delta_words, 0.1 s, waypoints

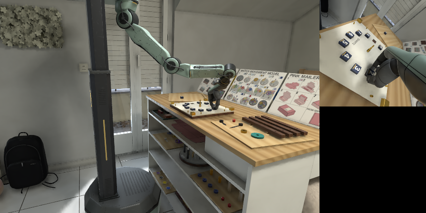R 368 322 1252, 10 100 -3, -38 6 92, 11, tips 20 35 148, 21 75 150, 8 54 76, -13 52 67. Base. Camera 371, 0 25 97, 100 0 0

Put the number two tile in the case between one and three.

R left 1 down 2 tipaway 1 tipleft 2 close 11t501506499i500494498m500500500r500499501 B500500500
